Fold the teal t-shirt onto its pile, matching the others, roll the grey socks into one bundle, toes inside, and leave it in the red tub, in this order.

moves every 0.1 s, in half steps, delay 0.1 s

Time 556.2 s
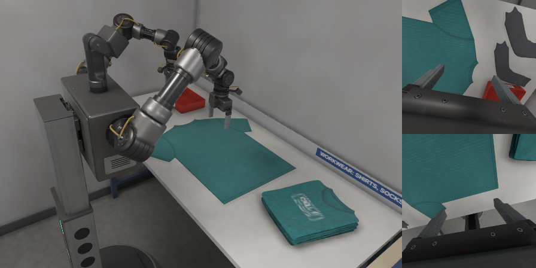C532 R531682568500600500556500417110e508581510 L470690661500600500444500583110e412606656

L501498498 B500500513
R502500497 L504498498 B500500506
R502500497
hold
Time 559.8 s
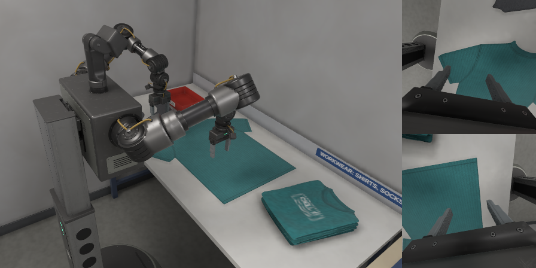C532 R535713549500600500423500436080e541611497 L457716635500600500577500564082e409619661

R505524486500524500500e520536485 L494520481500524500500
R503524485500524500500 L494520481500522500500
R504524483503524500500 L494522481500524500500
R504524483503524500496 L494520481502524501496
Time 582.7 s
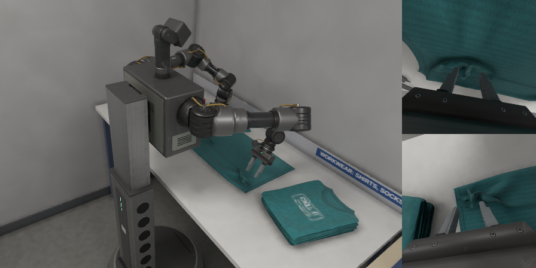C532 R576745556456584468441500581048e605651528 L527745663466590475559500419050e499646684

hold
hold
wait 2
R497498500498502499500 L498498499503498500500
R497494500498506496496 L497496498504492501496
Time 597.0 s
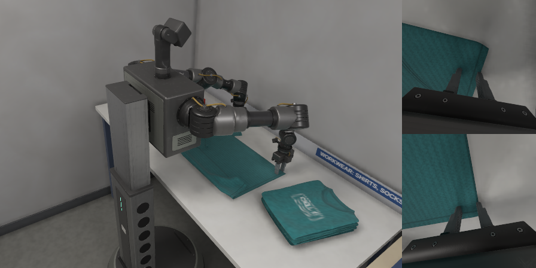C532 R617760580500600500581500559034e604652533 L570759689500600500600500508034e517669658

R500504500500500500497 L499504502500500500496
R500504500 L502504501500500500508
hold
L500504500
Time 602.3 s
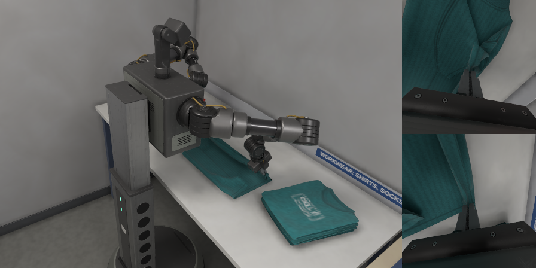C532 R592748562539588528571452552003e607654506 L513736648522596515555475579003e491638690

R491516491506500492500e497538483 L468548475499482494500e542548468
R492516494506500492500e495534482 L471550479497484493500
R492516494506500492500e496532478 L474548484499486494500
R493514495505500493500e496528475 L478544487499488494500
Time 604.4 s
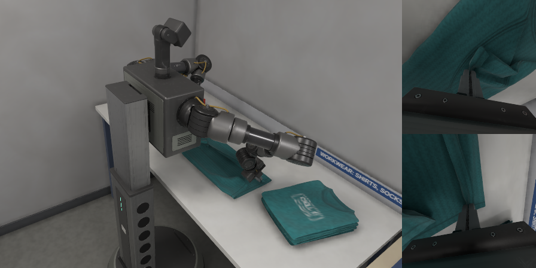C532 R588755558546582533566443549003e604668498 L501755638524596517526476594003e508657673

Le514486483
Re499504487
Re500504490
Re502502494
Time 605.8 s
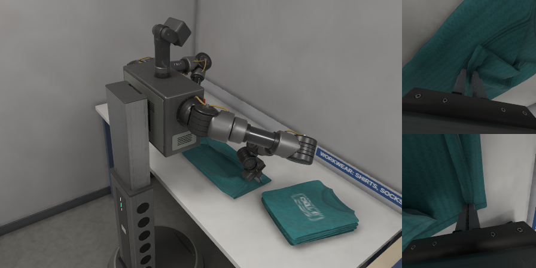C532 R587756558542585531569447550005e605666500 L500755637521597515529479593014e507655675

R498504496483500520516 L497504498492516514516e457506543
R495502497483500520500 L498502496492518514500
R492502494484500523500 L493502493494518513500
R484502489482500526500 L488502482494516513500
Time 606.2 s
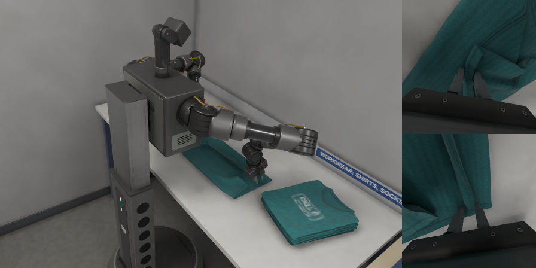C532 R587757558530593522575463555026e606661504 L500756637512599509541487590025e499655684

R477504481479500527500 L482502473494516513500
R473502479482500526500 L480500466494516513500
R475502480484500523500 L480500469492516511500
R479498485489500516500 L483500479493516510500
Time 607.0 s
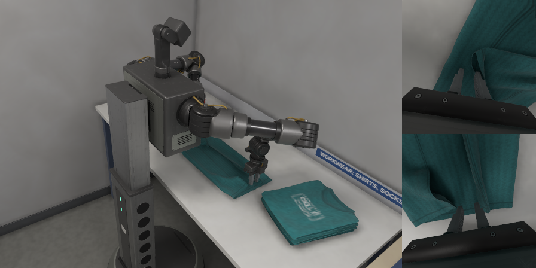C532 R579755552502600501580498559026e607655507 L494754629497600498562503578025e499655684

R498466499499500502500 L494470501497512505500
R498476499 L497480500498508503500
R500486500 L500488500
hold
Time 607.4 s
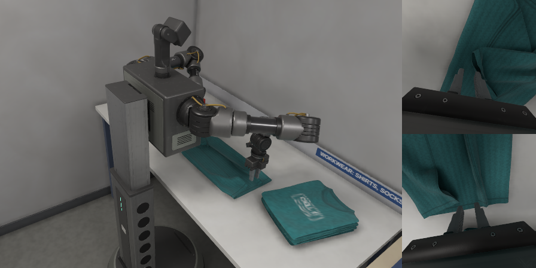C532 R579749552500600500581500559026e607650507 L493748629493600495569508572025e497650686

hold
hold
hold
R497498500 L502498501500504500500
R492496501499500502504 L503496502498508499500
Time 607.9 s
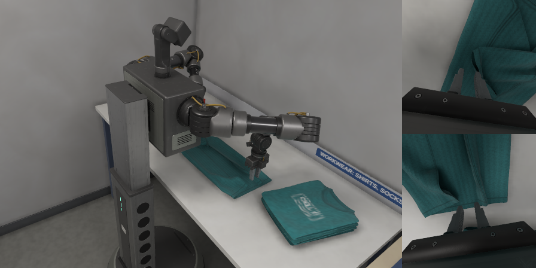C532 R579748552500600500581500559026e607649507 L493748629493600495569508572025e497649686

R488494504 L507490507498516499500
R482492505499500502509 L510486510500524497497
R477492506498500503500 L514484512500530497500
R473492508498500503504 L516482511498532496500
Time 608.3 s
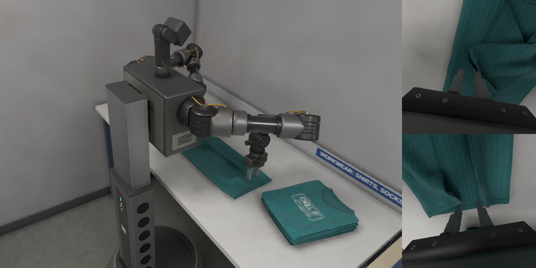C532 R576746553499600499581501559035e607649509 L495746631494600495578508562025e496647687

R473492508498500503500 L518482513498534496497
R473492508498500503504 L518484513500536497496
R473492508 L519488515500534497500
R473494508499500502505 L521488515500534497500
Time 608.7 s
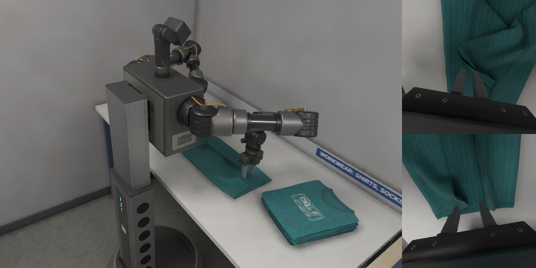C532 R570745554497600498581504559043e607648514 L499742633495600496591506540018e494643688

R473496508 L521490515500534497500
R471498509499500502504 L520492514500534497497
R471498509 L519496515501532498500e500490497
R473500508500500500503 L520498517501532498500e501486498
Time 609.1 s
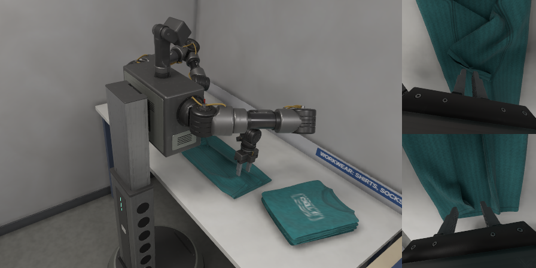C532 R565744556496600497581505559052e607648520 L503740636496600496598505517015e492641690

R474500506 L521500515500532500500
R474502506500500500503 L523500516500532500497
R473504508 L520504517501532498500
R473504510500500500503 L521502519501534498500
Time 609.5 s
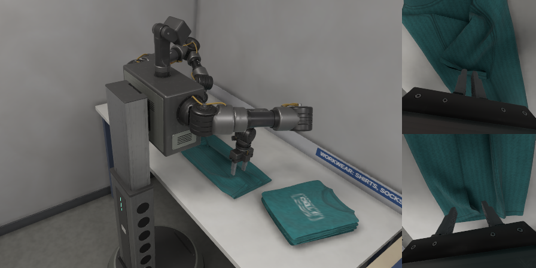C532 R559744558496600497581505559058e606649526 L507740640495600498600505493012e492639689

R473504508501500498500 L521502519503534500500
R473506508501500498503 L522502520503534500500
R473508508501500498500 L522504520503534500500
R473508508501500498503 L521506522503534500497
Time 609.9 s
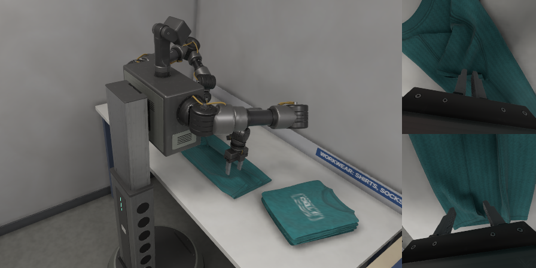C532 R554746559497600498581504559064e604651533 L512741644495600500595504469012e492639689

R474510509e487508540 L521508522503534500500
R474510509502500497503 L521508522502534501500
R475510507 L520508521503532502500
R478510507504500498500 L516508519504528501500
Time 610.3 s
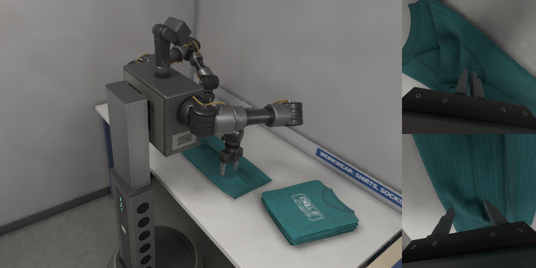C532 R548748561499600499581501559070e601654542 L516743649495600503585506447008e493639689

R485508504 L512508514503520500500
R492504501 L509506509501512498500
hold
R497500500 L500500500500502500500
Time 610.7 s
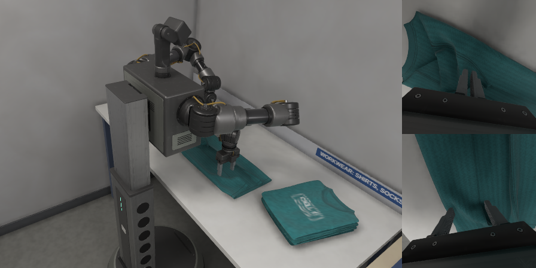C532 R545749562500600500581500559070e599656546 L519744651496600505577507436008e494639688

hold
hold
hold
R500502500 L500504500
R499504502498500499496 L499512502502498501500
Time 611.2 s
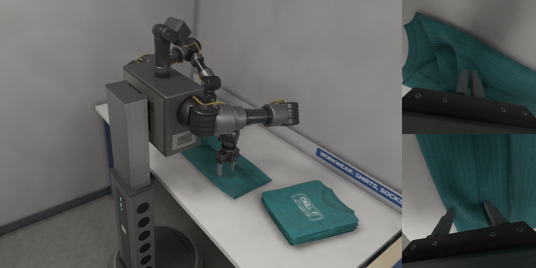C532 R545749562500600500581500559070e599656547 L519744651496600505577507436008e494640688

R495506504 L499522502502498504500e511514491
R492508504500500500491 L499530502502498504500e516516487
R491512506 L499538502502498504500
R491512506500500500496 L498542503504496505500
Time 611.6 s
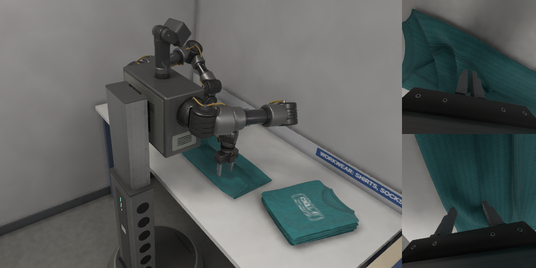C532 R544750563500600500581500559061e598658549 L519749651493600506577509437008e496642687

R491514506 L496544502503496507500
R493510507 L496536502502498504500e507540493
R494508505 L496526502e502530497
R496506502 L497516500502498501511e501518498
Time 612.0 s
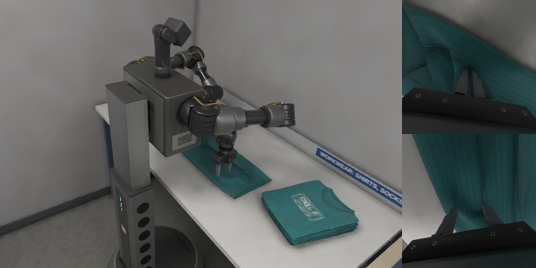C532 R543753564500600500581500559057e597660551 L518758652489599508578513439008e498649685

R497506500 L497506505e500506500
R498510499 L491502506502500501522e494504505
R500512500 L489504509
R502512501 L489504509499500502512
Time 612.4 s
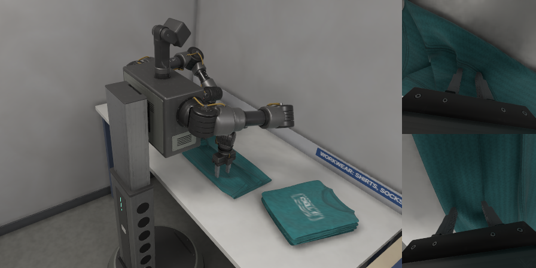C532 R542755564500600500581500559057e596662551 L517758653489599509578514439030e498651685

R502512501 L488504511498500499500
R500512500 L490506508497500498512
R500512500 L486504510497500498500
R500512500 L487506508496500495512
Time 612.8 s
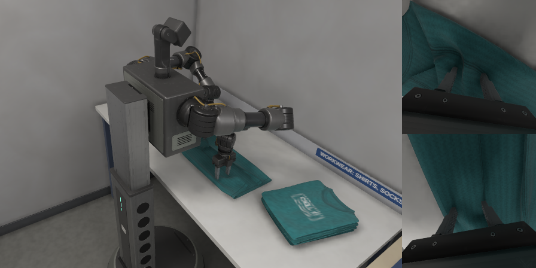C532 R542757564500600500581500559057e596664551 L515758654491599507579512439054e494651688

R502510501 L486506510498500496500
R500510500500500500497 L487504508497500498512
R500506500500500500508 L486504510
L489506509498500499512
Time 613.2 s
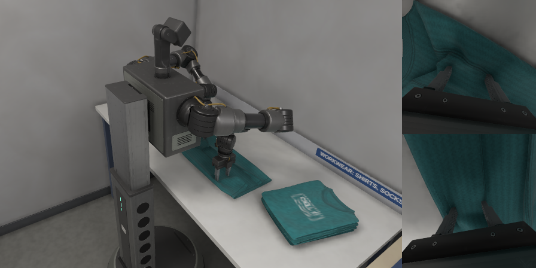C532 R542759564500600500581500559055e596667550 L512758656494600505579507439077e489651692

L488504511
L489504509498500499512e479510512
L486504510e480512511
L487504508500500500510
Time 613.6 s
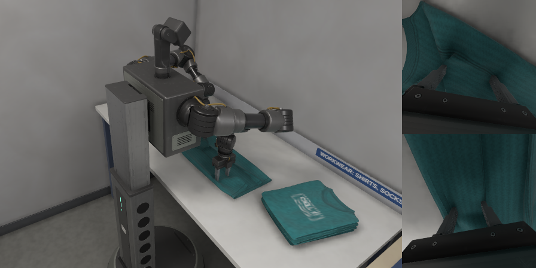C532 R542759564500600500581500559055e596667550 L510758658496600503579505439100e485652695

R500504500 L488504511
L490504508
L491504506
hold
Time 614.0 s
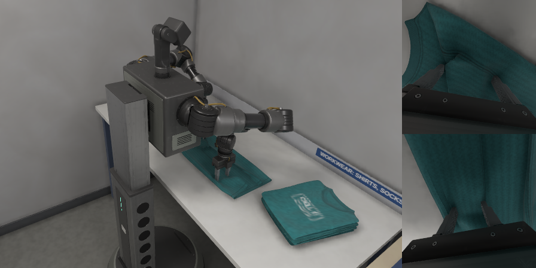C532 R542759564500600500581500559055e596667550 L508758659497600503579504439110e481652697

L496504502500500503500
hold
hold
R506504502500496500500 L491504499500498503500
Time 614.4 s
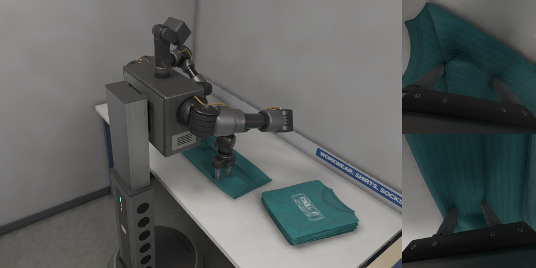C532 R542759564500600500581500559055e596667550 L508758660497600503579504439110e481652697

R512504504500492500500 L486504495500494503500
R524504504500488500500 L476504488500488503500
R533504506501484498500 L468502480502482504500
R536504508501480498500 L464502475502478504500
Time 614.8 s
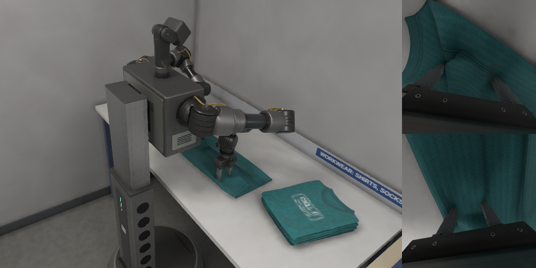C532 R545759565500600500577500564055e597666547 L505758658497600502583504444110e480653698

R538504509500476500500 L463502472502478504500
R538504512500476500500 L462500471503478507500
R537504514501476498500 L463498469505478511500
R537504514501476498500 L467498467505476511500
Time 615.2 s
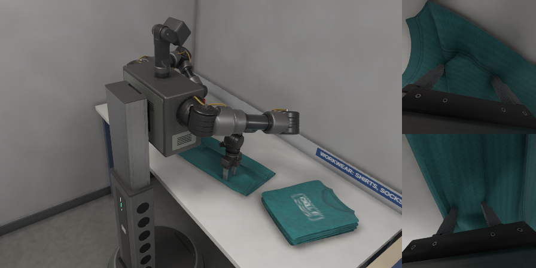C532 R552759567500600500565500576055e600664541 L497758652494600503591506458110e480655697

R537504516500478500500 L467498467504478512500e539500476
R536504518500478500500 L468498465504478512500e539502476
R533504519501478498500 L469498464504478512500
R532504520501476498500 L469498461502478511500
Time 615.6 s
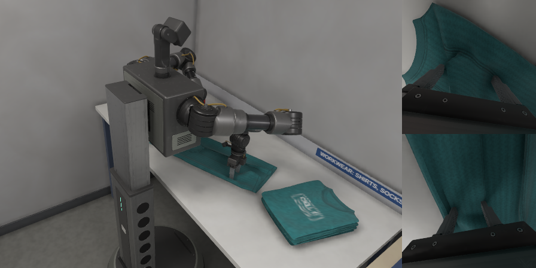C532 R559759570500600500552500585055e602662538 L491757645487599504596513474110e487655693

R531504522500476500500 L470498462501478513500
R530504523500478500500e500490503 L473498462501478513500
R529504525501478498500e500488507 L474498460501476513500
R528504527501476498500 L474498457501476513500
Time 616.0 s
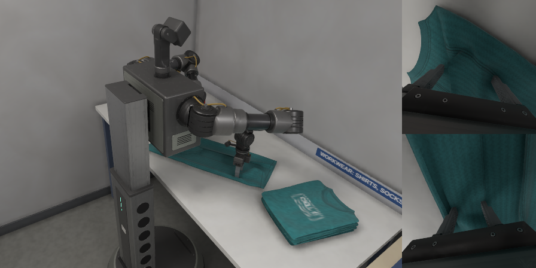C532 R565759574500600500538500593055e602660537 L486756638481598502598519490110e492657689

R525504527500476500500 L475498458499478512500
R523504526500478500500 L478498458499478512500
R520504527501480498500 L481498460498480513500
R517504521501484498500 L486498468498484510500
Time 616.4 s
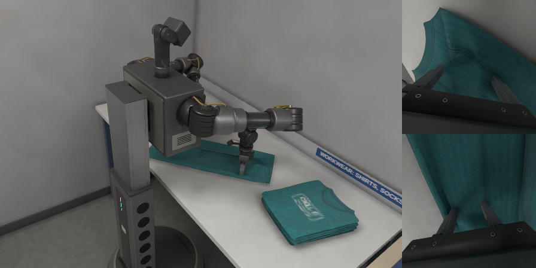C532 R569759580500600499522501598055e602658539 L481755629475597499597525506110e497660684

R511504515500488500500 L490500479498490506500
L494502488499496504500
hold
R502504501
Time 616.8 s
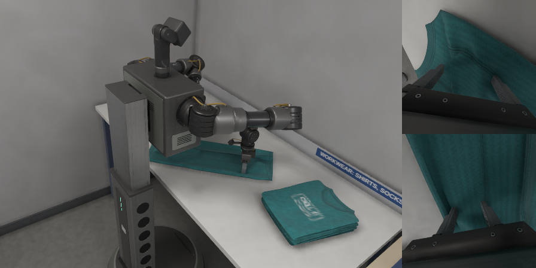C532 R571759582500600499515501599055e601658541 L480754626472596497595528512110e500661682

hold
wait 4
R504504505503496500500 L497502493498496503500
R508504510503492500500 L495502487498492506500
R512504518500488500500 L491500474499488509500
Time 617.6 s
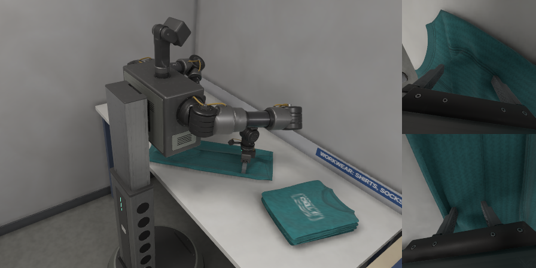C532 R571759582500600500514500599055e601658541 L480754625472596496595528513110e500661682

R514504525500482500500 L489498463498482510500
R515504530500478500500 L487498456498478510500
R514504532500478500500 L488498455495478511500e511512484
R513504534500478500500 L489498453495478511500
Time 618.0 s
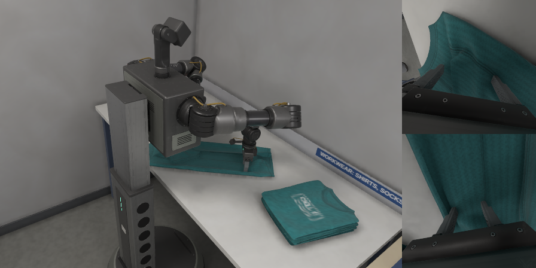C532 R574759587500600500503500600055e601657543 L478754619468594492591533524110e502663679

R510504534501476498500 L492498453495478511500
R509504536501476498500 L493498451495476511500
R508504535500476500500 L494498452495476511500
R505504535502478501500 L496498453495478511500
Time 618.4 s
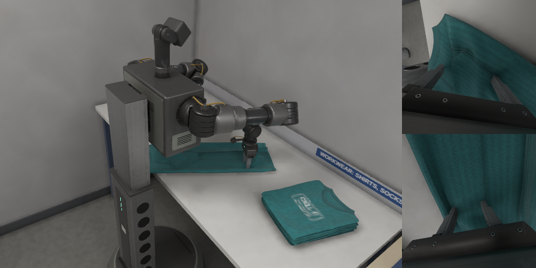C532 R576759593500600500486500599055e598656548 L477753609465592484584539537110e504665676

R505504535502476501500 L499498453493478510500
R503504534500476500500 L502498452493478510500
R501504537501476498500 L502498452492476511500
R498504538501478498500 L503498453490476510500
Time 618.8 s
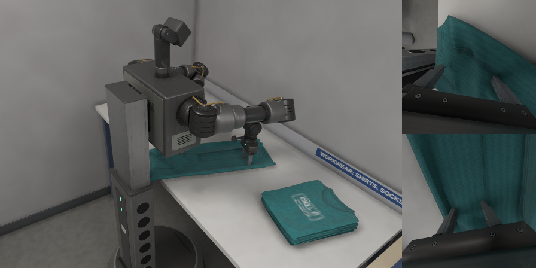C532 R577759600500600499470500595055e596655554 L477752600463590476575545549110e505669674

R496504537500476500500e481492531 L505498455491476509500
R496504537502476501500 L506498453491478509500
R495504535502476501500 L508498454491478509500
R493504531500478500500 L511498456491478509500
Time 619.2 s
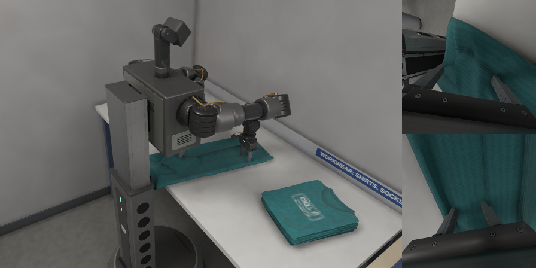C532 R576759607500600500455500589055e592654560 L478751591463586466563551559110e505673673

R490504532500480500500 L510498458491478506500
R492504526501484498500 L507500469492484504500
R493504517503490500500 L504500481495490504500
R497504508502494501500
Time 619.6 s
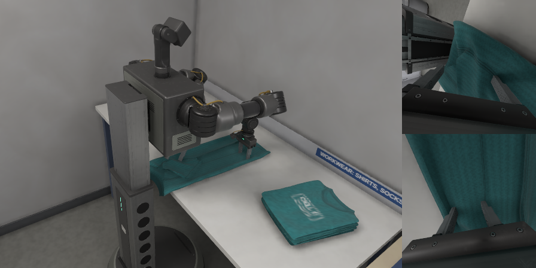C532 R575759613500600499443501582055e588654566 L480750583465583457553555565110e504677672

L500502493496498502500
hold
hold
hold
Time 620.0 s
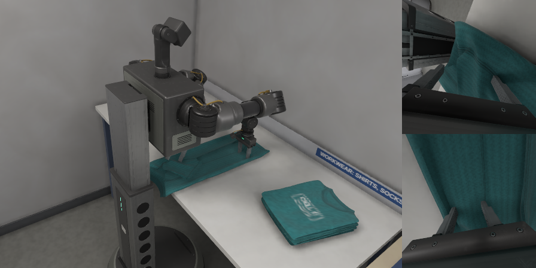C532 R574759614500600500441500581055e588654566 L480750582465583455550556565110e503677672

hold
hold
R500496503500504500500 L500494500
R500484503500508500500 L500484503500502500492
R503466502500514500500 L504466508502504497500e517460497
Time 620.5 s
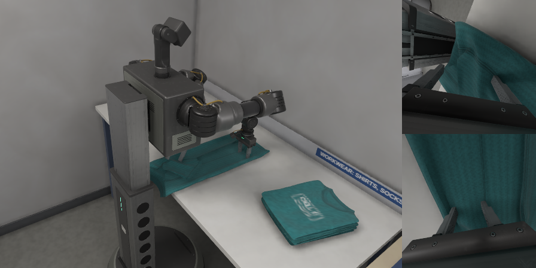C532 R574759614500600500442500582055e588654566 L480749582465582455550557565110e503677673

R505452503500520500497 L508454513505506493486e521444498
R509458504500526500500 L514458522507506493500e518438503
R513472506500530500500 L520470534509506491495
R519482508500534500500 L533480547509508491500
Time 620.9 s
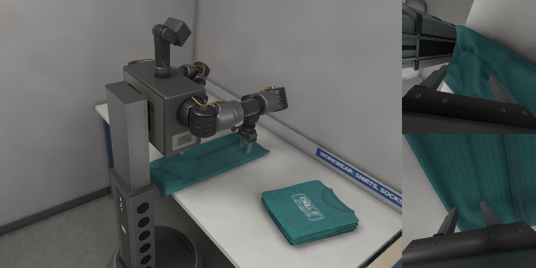C532 R576750615500600500456500590052e589649565 L482741586468586460555551566091e507667673

R523486506500534500500 L542486559511508491495
R525488506500534500500 L549488569512506489500
R528488505500532500497 L559488576512506489496
R529490503500532500500 L566490580512506489500
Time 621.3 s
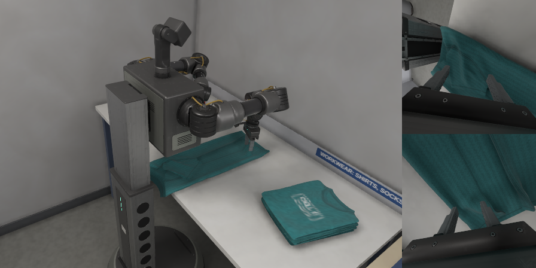C532 R581747617500600500479500598049e590649564 L492738599472591469562542566082e505656677

R531492505500534500500 L571492584512506486495
R530496506500534500500 L572494585512506486500e477456523
R530496506500532500497 L576494583512506489495e485456514
R527496507500530500500 L577496578512506489500e491464506
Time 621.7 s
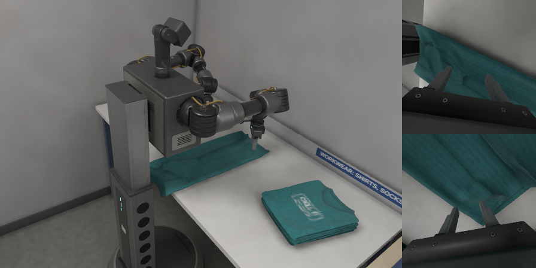C532 R587746618500600500503500600046e591649563 L507736616479595477568531566072e500646683

R524496507500530500500 L577498571510506490495e494472505
R520500509500530500500 L576500566510504490500
R516500511501530498500 L575502560510504490496
R515502510500530500500 L573504556509504491500
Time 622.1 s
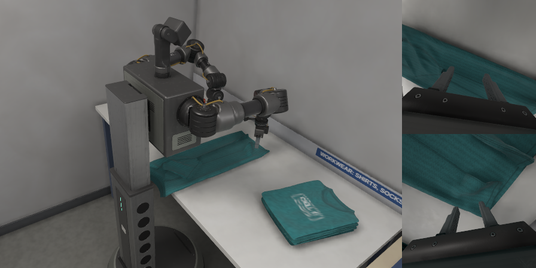C532 R592745619500600500525500597046e590650564 L523735631485598485573521565063e499640684

R516502511500528500497 L574506554509504491495
R516502511500528500500 L574512552509504491500
R514504512500528500500 L575516550509506491496e521500480
R513506509498530499500 L575520550507506493500e526502474
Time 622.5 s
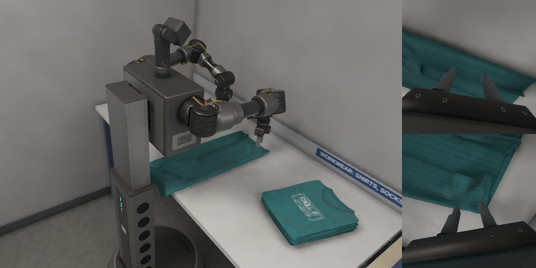C532 R595746622500600500545500589043e589652566 L538737642490599490576514564054e501639682

R513506509498530499500 L575520550507504493495e527508472
R512506511501528498500 L575524550507504493500e529518469
R512508511501528498500 L576526548506504492496e530518467
R510510510500530500500 L577532547506504492500
